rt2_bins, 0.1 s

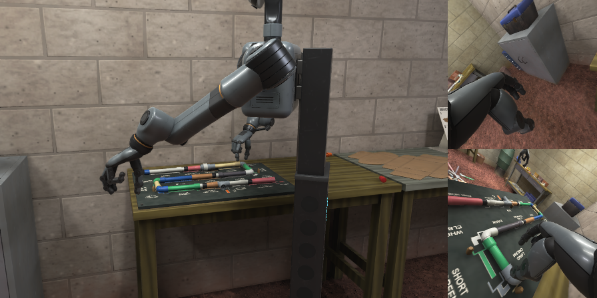R 255 -402 77, 4 10 -99, 52 85 10, 32, tips 17 13 124, 26 79 125, 6 44 75, -13 40 67. L 385 455 185, 0 1 -100, -99 -14 0, 56, tips 16 -11 123, 27 -83 124, 6 -83 124, -13 -40 67. Base. Camera -177 1362 543, 28 -93 -23, -96 -28 0

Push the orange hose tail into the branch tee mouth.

0 133 117 128 130 127 113 170 128 128 128 128 128 128 128 128 128 128 128 128 128 128 128 128 128 128 105 128 128 128 128 128 128 128 128 128 128 128 128 128 128 128
